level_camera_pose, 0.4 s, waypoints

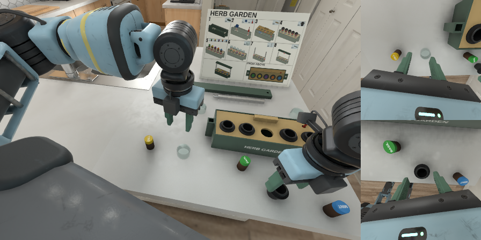R 240 356 132, -1 100 1, 100 1 10, 62. L -3 320 286, 2 100 1, 91 -1 -42, 46. Base. Head 26 47. Camera 1344, 0 73 68, 100 0 0
R560589283499600501600501510062 L499580321502600501591499458046 B500500500 E500500

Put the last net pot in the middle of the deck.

L478585320501600500591499459046 E499499
